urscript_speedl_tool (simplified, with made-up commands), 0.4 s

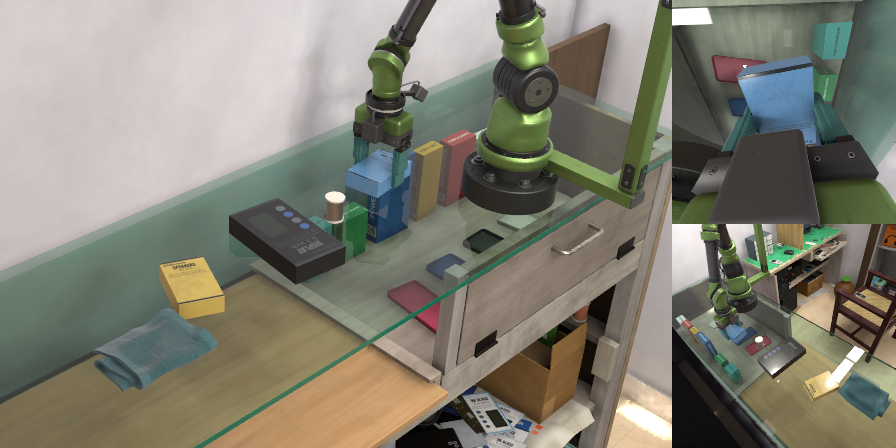R 134 997 1751, 0 100 0, -82 0 58, 69. Camera 1014, 3 54 84, 100 -6 0

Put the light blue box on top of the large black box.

speedl(in_tool([0.000, 0.000, -0.028, 0.00, 0.00, 0.00]), a=5)
rq_move(79)
